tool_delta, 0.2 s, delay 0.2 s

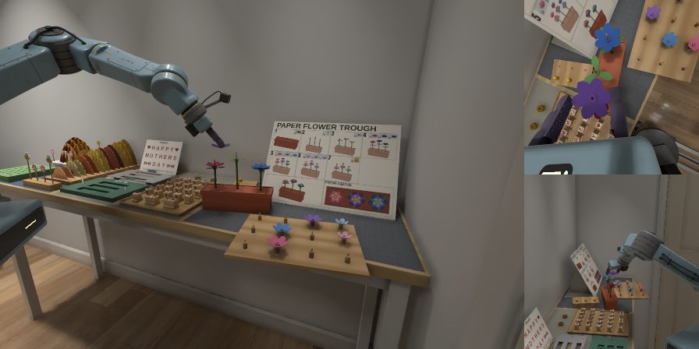R -116 92 671, 62 77 13, 22 -1 -98, 59. Camera 1084, 0 26 97, 100 -2 0

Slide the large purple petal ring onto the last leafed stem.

R510501512500500500499
